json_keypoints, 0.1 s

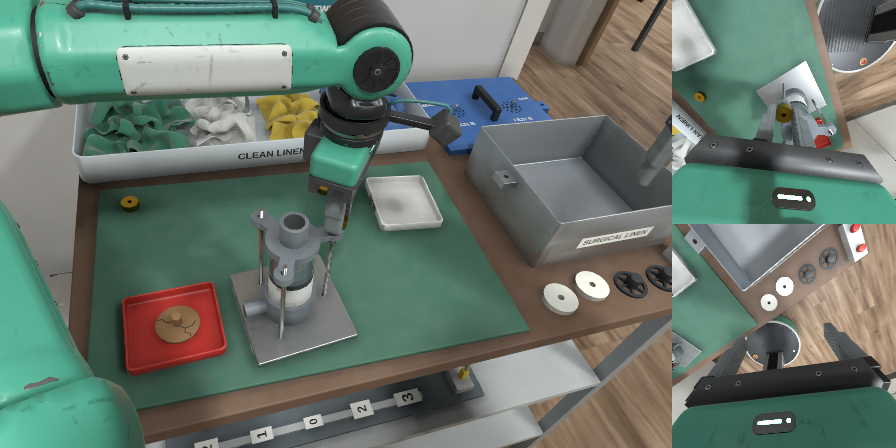R 570 -221 259, 0 0 -100, 0 -100 0, 110. L 486 193 186, 0 -1 -100, -98 20 0, 23. Base. Camera 77 190 591, 70 1 -72, 13 -98 12
{"right": {"points": [570.7, -220.5, 379.5, 570.5, -155.6, 259.4, 570.4, -285.6, 259.5]}, "left": {"points": [486.6, 194.0, 305.7, 464.9, 197.1, 185.8, 507.1, 188.4, 185.7]}, "base": [0.0, 0.0, 0.000]}

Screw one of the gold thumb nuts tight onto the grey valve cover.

{"right": {"points": [570.8, -220.5, 379.4, 570.6, -155.6, 259.3, 570.6, -285.6, 259.4]}, "left": {"points": [486.8, 194.5, 299.5, 476.4, 195.2, 179.5, 496.0, 191.2, 179.5]}, "base": [0.0, 0.2, 0.000]}
